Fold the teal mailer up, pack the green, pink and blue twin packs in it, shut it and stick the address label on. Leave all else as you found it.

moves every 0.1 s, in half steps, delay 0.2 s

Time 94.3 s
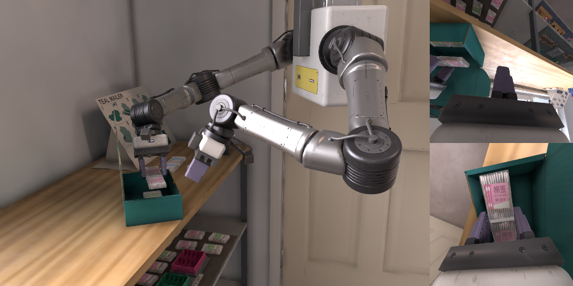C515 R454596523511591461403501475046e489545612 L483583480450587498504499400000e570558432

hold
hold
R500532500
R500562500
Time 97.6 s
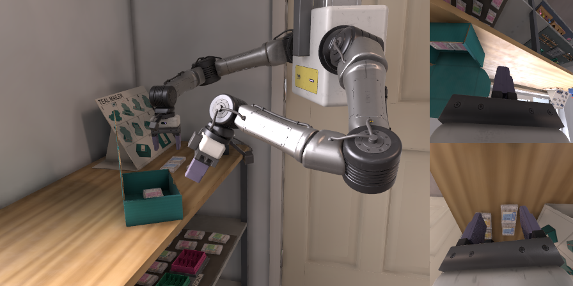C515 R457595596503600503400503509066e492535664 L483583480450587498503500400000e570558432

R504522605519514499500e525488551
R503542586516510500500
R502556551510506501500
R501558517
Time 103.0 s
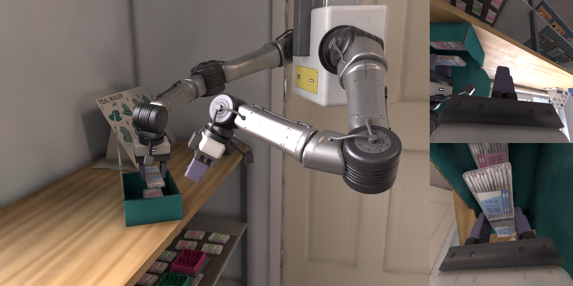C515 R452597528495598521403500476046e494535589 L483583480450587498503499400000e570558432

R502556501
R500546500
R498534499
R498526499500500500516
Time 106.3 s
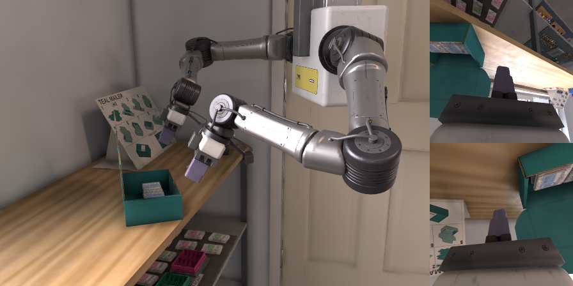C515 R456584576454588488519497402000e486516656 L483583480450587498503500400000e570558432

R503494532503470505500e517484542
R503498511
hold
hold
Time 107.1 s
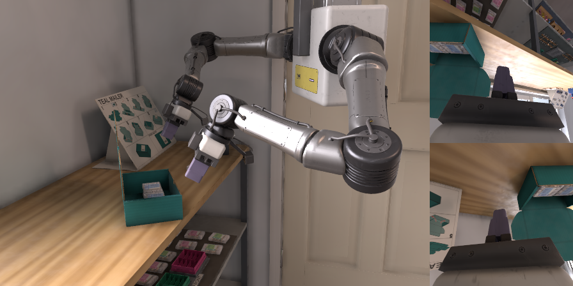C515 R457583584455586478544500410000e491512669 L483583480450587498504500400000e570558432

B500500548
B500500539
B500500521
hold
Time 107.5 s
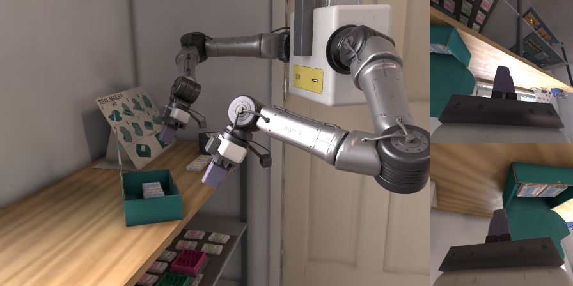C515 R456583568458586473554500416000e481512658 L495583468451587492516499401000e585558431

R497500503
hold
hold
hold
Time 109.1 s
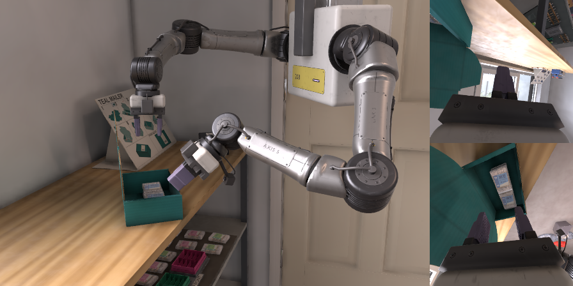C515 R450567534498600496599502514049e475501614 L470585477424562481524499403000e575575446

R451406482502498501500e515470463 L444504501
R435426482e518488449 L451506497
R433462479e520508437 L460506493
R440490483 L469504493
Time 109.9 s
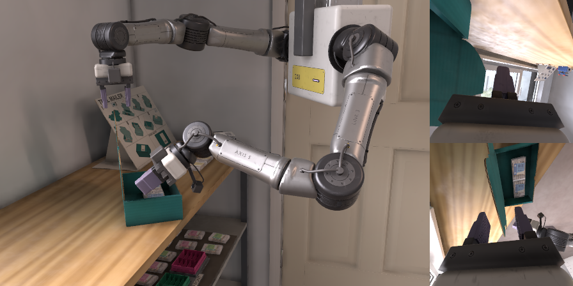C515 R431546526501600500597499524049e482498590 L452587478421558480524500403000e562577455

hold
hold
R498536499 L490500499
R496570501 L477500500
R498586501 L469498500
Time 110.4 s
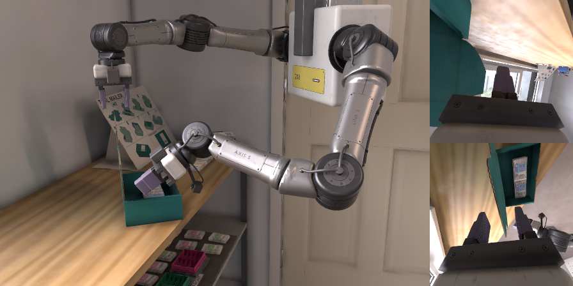C515 R430546526500600500597500524049e482498590 L452587478421558480524500403000e562577455

R498574501 L469500500
R500562500e501526498 L473500499
R500546500e501522498 L478500498
R500526500e501514498
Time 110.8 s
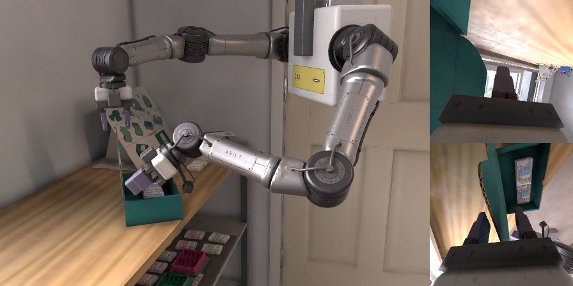C515 R430563527500600500597500524049e481507589 L445587478421558480524500403000e557577457

L494500500
L500500500
R502506501500498500460
R502506501500498500460
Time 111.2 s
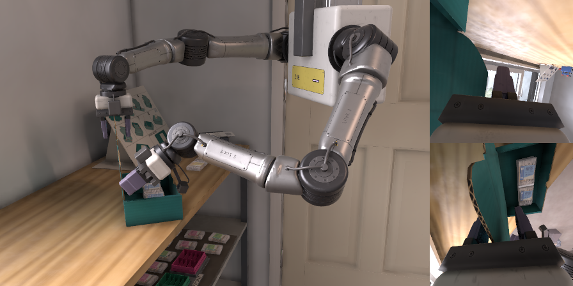C515 R430566526500600500597500524049e481509589 L443587477421558480524500403000e555576458

R502506501500500500460
hold
hold
R503506503501500498460
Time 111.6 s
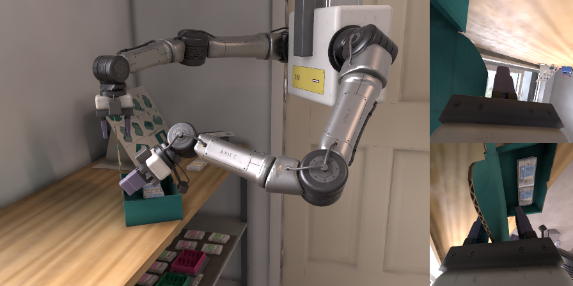C515 R429566526499600500597501525046e481509589 L443587477421558480524500403000e555576458

hold
hold
hold
hold
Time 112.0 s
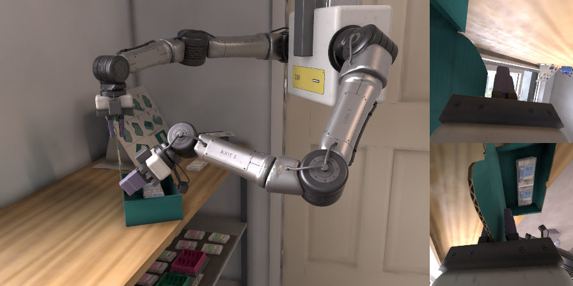C515 R430566526500600500597500525010e481509589 L443587477421558480524500403000e555576458

R502508501
hold
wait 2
L497500512
L492500521
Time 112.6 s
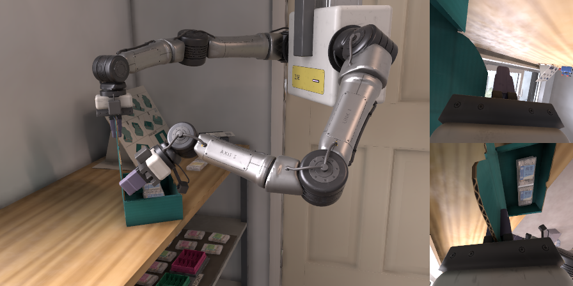C515 R430566526500600500597500525003e481509589 L443587477421558480524500403000e555576458

L501500527
L515502529
L533502536
L543502554500500500500e518516509
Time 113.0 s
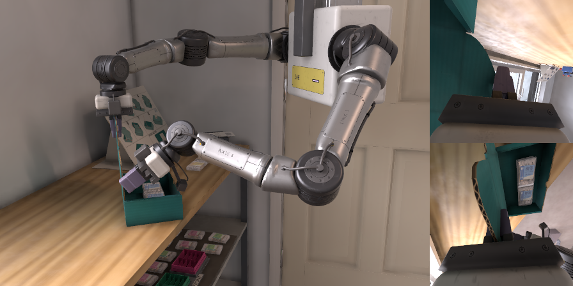C515 R429566526500600500597500525003e481510589 L442587481421557480525500403000e553577460

R504508501 L539502575e509518519
L525504590
L497504593
L472500584
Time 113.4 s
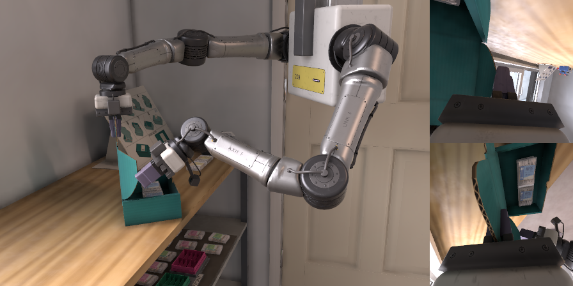C515 R429566527499600500597501523003e481509589 L451587491421557479526500403000e557580462

L454498568
L446500551
L445500534
L453500520
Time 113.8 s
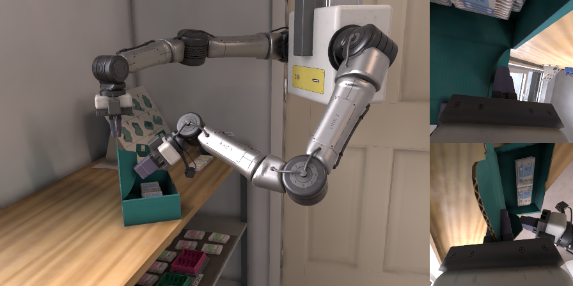C515 R429566527500600500597500524003e481509589 L445587507421557479525500403000e549583473

L473500507e476486510
L495500503
L528500512
L558502529
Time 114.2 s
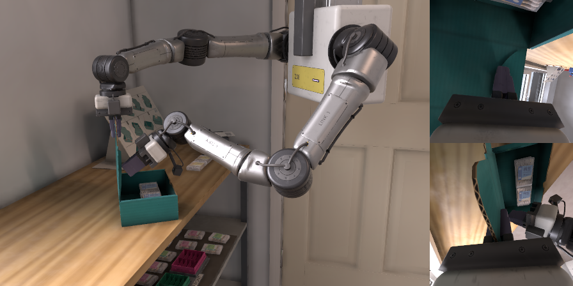C515 R429566527499600500597501524003e481509589 L437587511421557480525500403000e542581479

L581504545
L579504558
L545502577e504520537
L507500593e475508561
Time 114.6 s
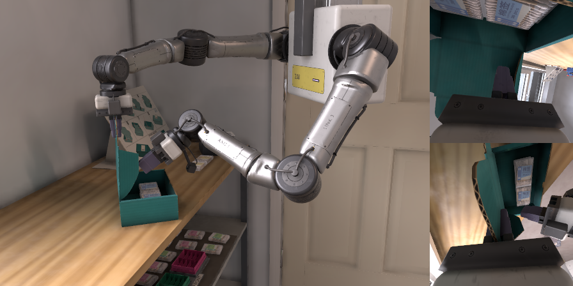C515 R429566527500600500597500524003e481509589 L449587518421557480525500403000e547585480

L481498605e458500577
L477500606e458494584
L477502604e460490584
L475500603e462486585
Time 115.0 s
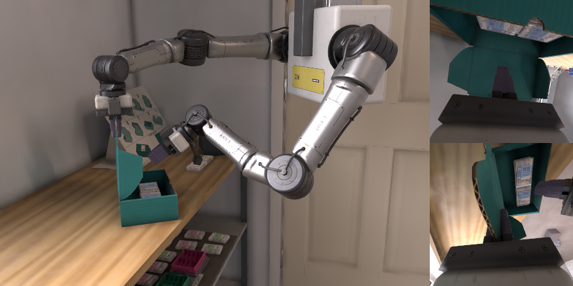C515 R429566527500600500597500524003e481509589 L450587537421557480525500403000e544587491

L475500603e464482585
L470500600e466474584
L454502589e460462582
L434500571
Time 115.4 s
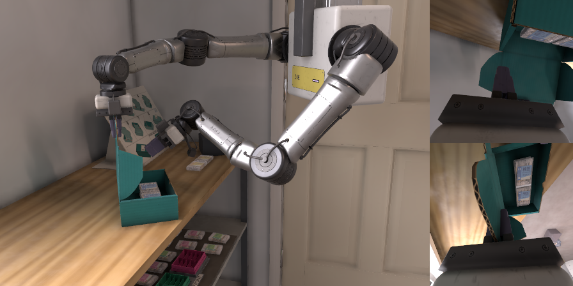C515 R429566527500600500597500524003e481509589 L445587559421557479525500403000e536584509

L418500539
L411500513
L420500488
L440500477
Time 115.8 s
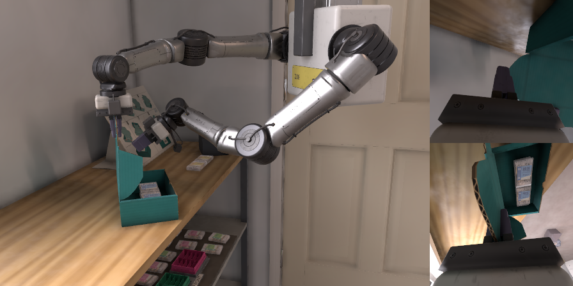C515 R429566527500600500597500524003e481509589 L430587572421557479525499403000e528575525

L469500479
L491502489
hold
hold
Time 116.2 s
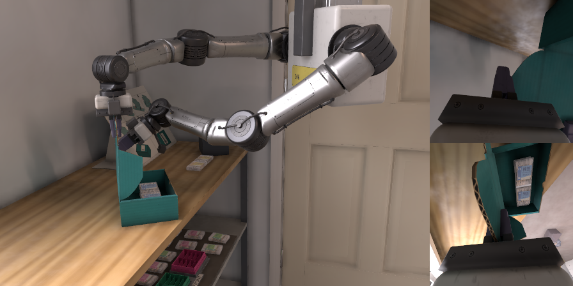C515 R429566527500600500597500524003e481509589 L420587569421557479525500403000e521566529

hold
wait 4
L497502487
L494502478500498500500
L505500476
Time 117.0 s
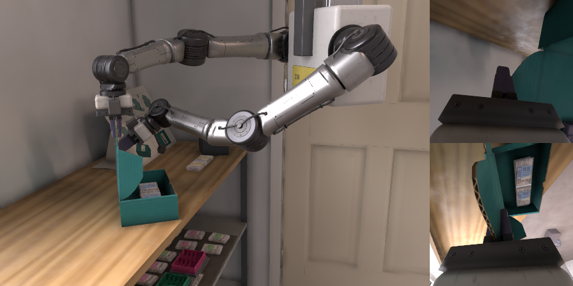C515 R429566527500600500597500524003e481509589 L420587569421557480525500403000e521566529

L521500483
L548502484e523538461
L563502476
L568500459
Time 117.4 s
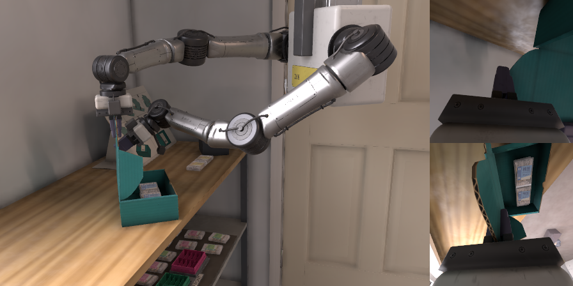C515 R430566526500600500597500525003e481509589 L420587565421557479525500403000e522568525

L558500440
L539498420
L516498413
L495500420e511504439
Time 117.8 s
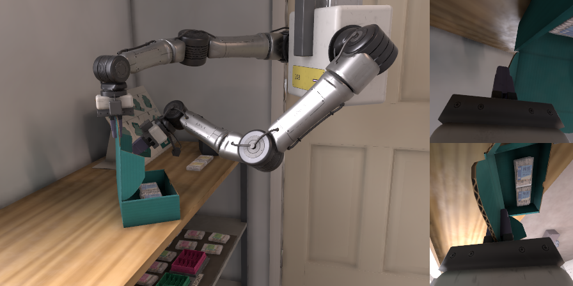C515 R430566526499600500596501527003e482509588 L434587559421557480525500403000e530578515

L479502426e500492448
L469502439
L468502458
L479500480
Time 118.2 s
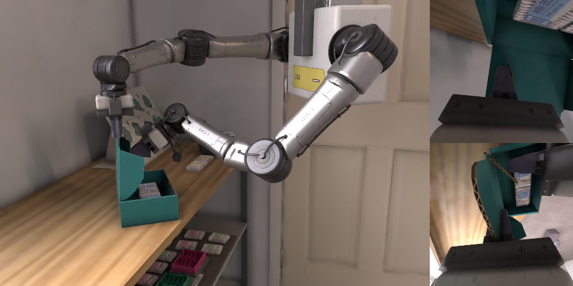C515 R430566526500600500597500525003e481509589 L434587542421557479525500403000e532580502

L496500491
L532500498
L569502499
L596506498501500496500
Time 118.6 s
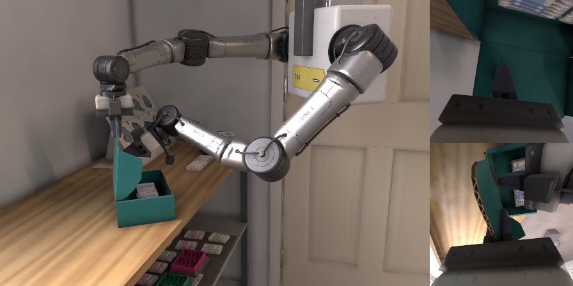C515 R429567526499600500597501525003e481509589 L429587537421557479525500403000e531578500

L601510489503500488500e554534463
L589516471507500475500e543522458
L574522450510500463500e533512457
L567526440512500456500e528506460
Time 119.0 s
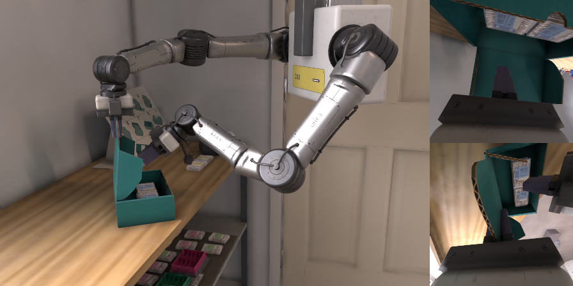C515 R430567526500600500597501525003e481509589 L446588535423560480526500403000e541585494

L567526440513500454500e525502461
L563524445512500458500
L555520453510500463500
L533514472506500477500
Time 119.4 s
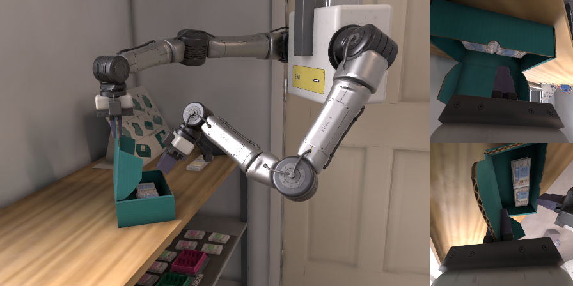C515 R430567526500600500597500525003e481509589 L460593524443581485525500403000e547587485

L513506489
hold
hold
hold
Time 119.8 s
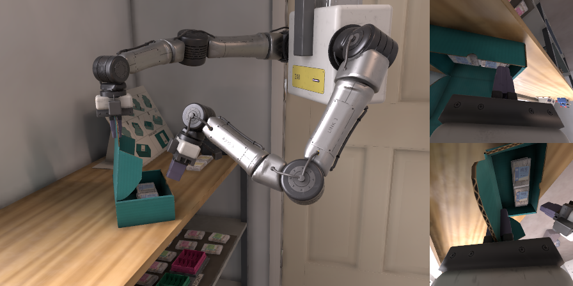C515 R430567526500600500597500525003e481509589 L468595517457590489525500403000e550587481

hold
L501500502
hold
L499500502
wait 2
R501504502496502513500 L498520499
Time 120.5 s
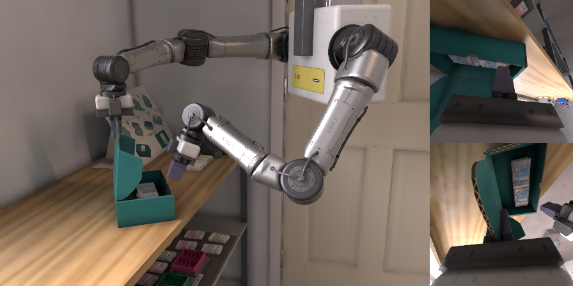C515 R430567526500600500597500525003e481509589 L467595517457590489525500403000e550587482

R501502502492502527500 L493540496
R501500504491500533500 L493546496
R501498502491500531524 L493534496
R499498502494500521500 L495518496
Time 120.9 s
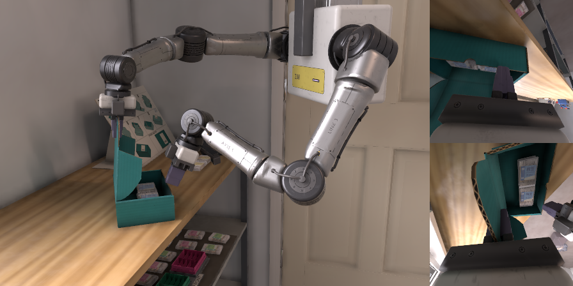C515 R430567526487599497596513525003e479507594 L466600517458590489525500403000e551588482

R500498500 L498508499
hold
hold
hold
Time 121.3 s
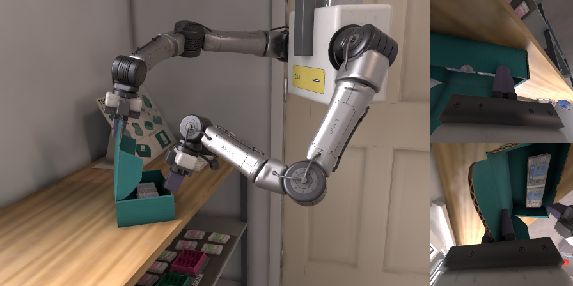C515 R430566527475597493594526524011e478503600 L465603516457590489525500403000e552589482

hold
hold
R500496500500500500539
R502470501498506499500e502476501
R504440501497514497500
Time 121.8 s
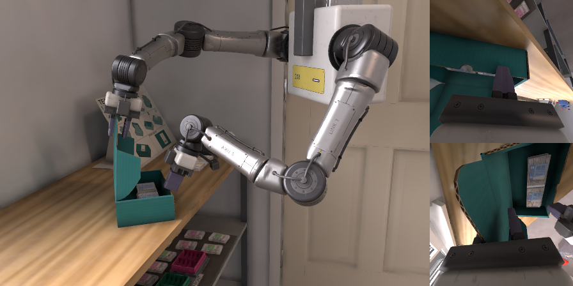C515 R430566527475597493594526524027e478503600 L465603516457590489525500403000e552589482

R503416503497520497500
R503414503495524496500
R496436505495528496500
R490468507493530494500
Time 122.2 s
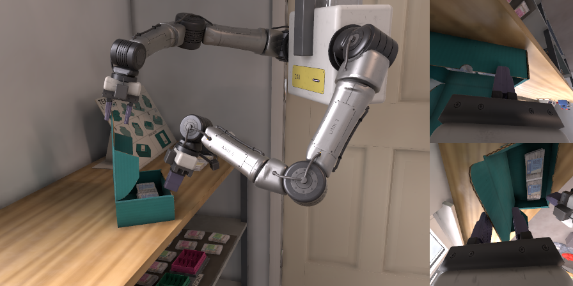C515 R430553527476597494596525513045e478496601 L465603516457590489525500403000e552589482

R483490508493532494500e504494493
R478496511493532494500
R479498509495532495500
R481498509495528495500
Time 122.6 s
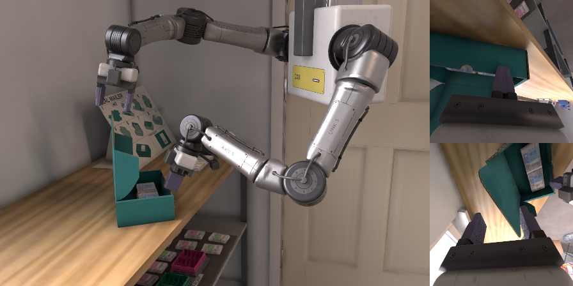C515 R428547528478597494597521490066e479492601 L465603516457590489525500403000e552589482

R488498505497518497500
R495500505498508499500
R499502502
hold
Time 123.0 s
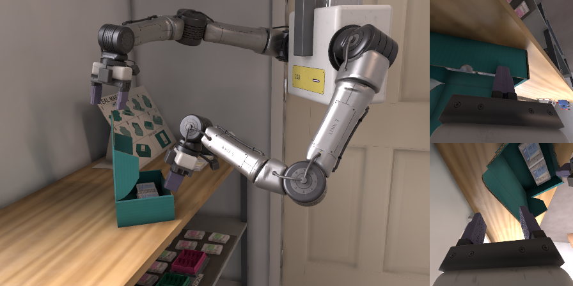C515 R424546530480598495595518474066e479493600 L465603516457590489525500403000e552589482

hold
R480508498500502500500
R464516496
R476520495500502500500
R500514500499500502500
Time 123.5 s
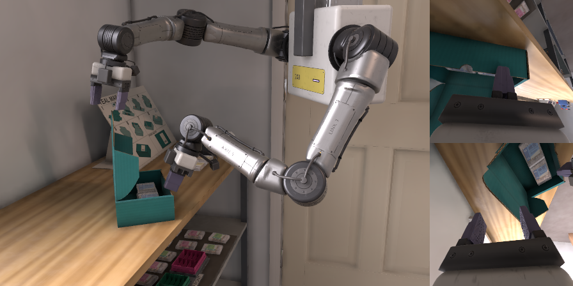C515 R423547530480598495595518473066e479494599 L465603516457590489525500403000e552589482

R526514505500492508500
R543516508502486515500
R552526508503478518500e492468550
R546536505504474516500
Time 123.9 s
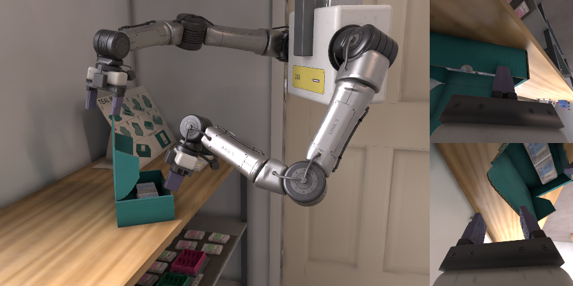C515 R421549530478597494594520474065e479496599 L465603516457590489525500403000e552589482

R537548500507470512500
R530556498512466510500
R521558493512464508500
R515556492513466504500
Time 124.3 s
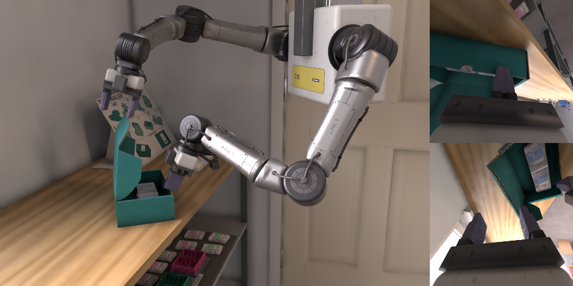C515 R430553531469595491595530491065e478491607 L465603516457590489525500403000e552589482

R507560490513470497500
R499562489511476489500
R490558491510486478500
R488550492508494471460
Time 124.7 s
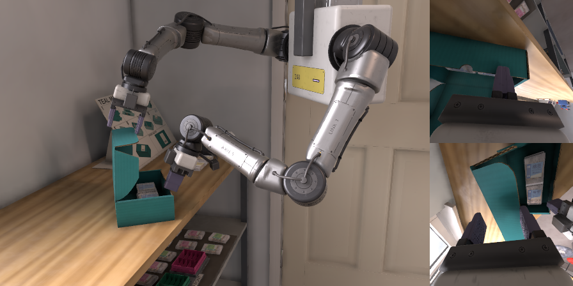C515 R434564529470595493594531516066e477497605 L465603516457590489525500403000e552589482

R491534495507498475460
R495518496504500485460
R494514498
R490518497501500498460
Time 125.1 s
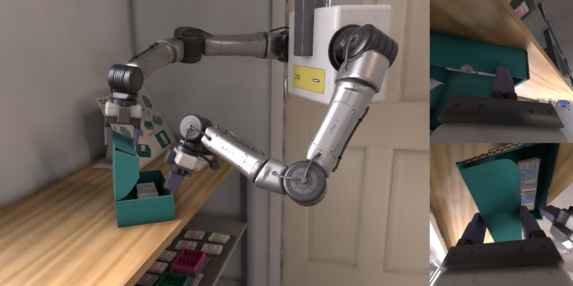C515 R431573528487599497596513524066e478508598 L465603516457590489525500403000e552589482

R490520497500500500460e504512485
R490520497500502500460e506508485
R494522498499502502467e503512488
R498526499500500500500
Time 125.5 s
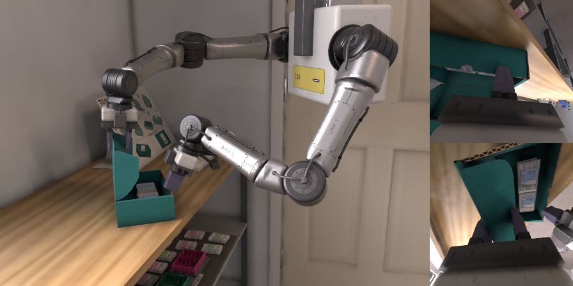C515 R430576527490600498596510525033e479511594 L465603516457590489525500403000e552589482

R502528501
hold
hold
hold
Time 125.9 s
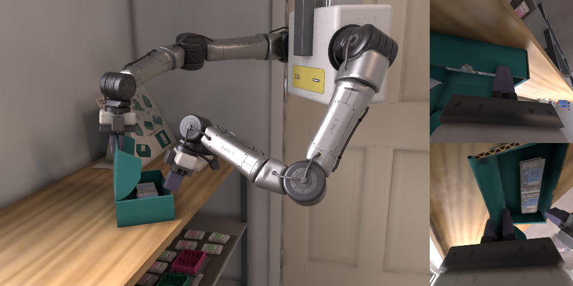C515 R428578527490599497596510524008e480513593 L465603516457590489525500403000e552589482

R506510502500502500527
R510508503
R513500504
R519490505501500498500
R519478505
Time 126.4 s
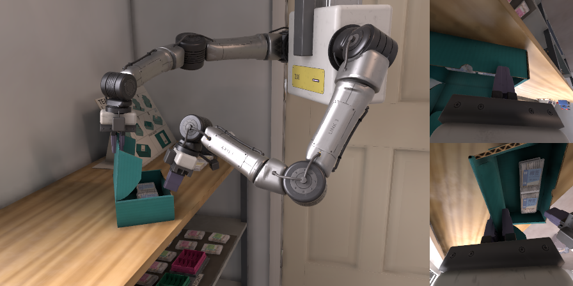C515 R429578527490599498596510524013e480512593 L465603516457590489525500403000e552589482

R519478505
R525488507499502504500
R533502509497500510500
R542514512496500515500e490470535
